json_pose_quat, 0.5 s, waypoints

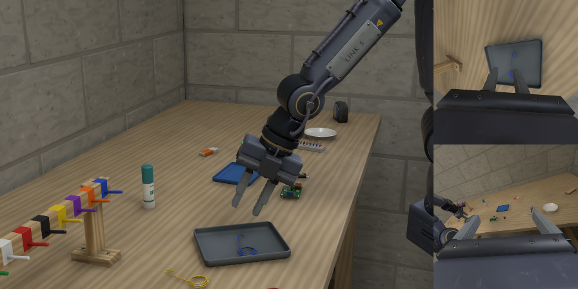R 324 -85 337, 44 87 -21, 84 -48 -24, 110. L 135 586 83, 15 38 -91, -32 -85 -41, 31. Camera -734 923 491, 91 -29 -30, -31 -95 -1
{"right": {"position": [0.324, -0.085, 0.337], "rotation": [0.395, -0.708, -0.322, -0.489], "gripper": 0.110}, "left": {"position": [0.135, 0.586, 0.083], "rotation": [0.203, -0.962, 0.177, -0.042], "gripper": 0.031}}

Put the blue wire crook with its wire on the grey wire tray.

{"right": {"position": [0.323, -0.085, 0.338]}, "left": {"position": [0.131, 0.577, 0.117], "rotation": [0.203, -0.962, 0.177, -0.041], "gripper": 0.050}}
